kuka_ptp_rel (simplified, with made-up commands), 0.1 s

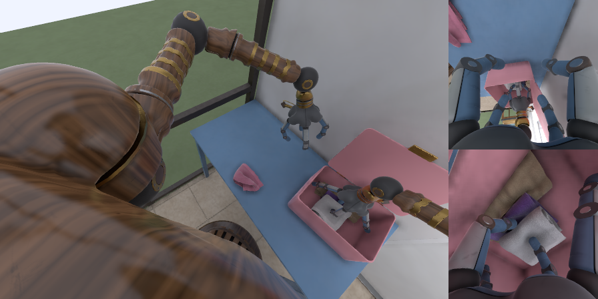R joints 59 81 -123 109 -112 63 73, 566 -318 856, 0 0 -100, -96 27 0, 45, tips 0 -32 179, 140 0 163, 0 32 179, -143 0 160. L joints 32 95 -107 100 102 -53 -93, 679 -7 1069, 0 -37 -93, 90 40 -16, 109, tips 0 64 179, 64 0 179, 0 -64 179, -64 0 179. Torso joints 460. Base. Head 35 58. Camera 94 38 1686, 43 31 -85, 57 -82 0

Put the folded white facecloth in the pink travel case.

R: PTP_REL {A1 0.26, A2 0.01, A3 -0.05, A4 0.22, A5 -0.72, A6 -0.35, A7 0.16}
R: GRIP(45.2)
R: SET_index({index_x -1.8, index_y 0.0, index_z 0.8})
L: GRIP(109.3)
